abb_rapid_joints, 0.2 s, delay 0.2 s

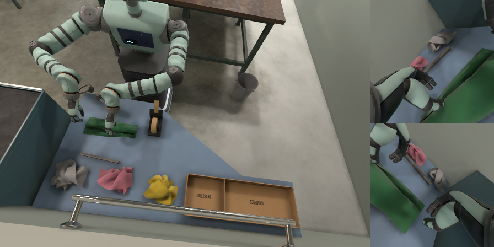R joints 75 60 -49 107 77 -95 89, 619 -187 66, 0 0 -100, 100 0 0, 13, tips 12 27 104, 18 52 105, 3 52 105. L joints 106 31 -82 80 81 -85 104, 651 -18 57, -1 0 -100, -100 0 1, 34, tips 13 -16 105, 18 -62 106, 3 -61 105. Torso joints 118. Base. Camera 961 297 875, -44 5 -90, -12 99 11
T_ROB_R: MoveAbsJ [74.8,59.8,-48.5,106.7,77.4,-95.3,88.6], vmax, fine, tool0;
T_ROB_R: g_MoveTo 12.5;
T_ROB_R: Set_thumb [12.3,26.8,104.4];
T_ROB_R: Set_index [18.2,51.9,105.4];
T_ROB_R: Set_middle [3.3,51.9,105.0];
T_ROB_L: MoveAbsJ [105.5,31.5,-81.6,79.5,81.2,-85.4,103.5], vmax, fine, tool0;
T_ROB_L: g_MoveTo 33.5;
T_ROB_L: Set_thumb [12.9,-15.7,104.6];
T_ROB_L: Set_index [17.9,-62.3,105.7];
T_ROB_L: Set_middle [3.3,-61.3,105.4];
Set_torso [118.3];
Set_base [0.0,0.0,0.0];

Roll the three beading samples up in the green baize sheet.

T_ROB_R: MoveAbsJ [73.7,62.8,-47.6,109.9,79.0,-95.5,89.1], vmax, fine, tool0;
T_ROB_R: g_MoveTo 24.6;
T_ROB_R: Set_thumb [12.8,19.1,104.4];
T_ROB_R: Set_index [18.2,59.7,105.4];
T_ROB_R: Set_middle [3.2,59.8,105.0];
T_ROB_L: MoveAbsJ [104.2,26.0,-81.7,71.6,78.5,-82.4,100.7], vmax, fine, tool0;
T_ROB_L: g_MoveTo 19.2;
T_ROB_L: Set_thumb [13.0,-22.4,104.6];
T_ROB_L: Set_index [17.9,-54.2,105.7];
T_ROB_L: Set_middle [3.3,-53.2,105.4];
